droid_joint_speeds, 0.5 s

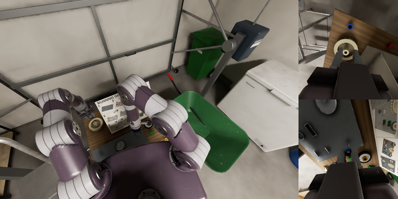R joints -36 46 24 110 4 0 -59, 310 -5 103, 0 0 -100, 100 2 0, 21. L joints 17 59 20 70 -1 28 8, 522 328 102, 5 2 -100, 40 -91 0, 34. Torso joints 902. Base. Camera 14 -16 907, 56 -15 -82, -25 -97 0

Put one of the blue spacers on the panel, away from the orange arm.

[0.00, 0.06, -0.04, 0.00, 0.05, -0.02, -0.05, 1.00, 0.08, 0.67, -0.37, -0.77, 0.18, 0.43, -1.38, 0.64, 0.000, 0.000, 0.000, 0.000]
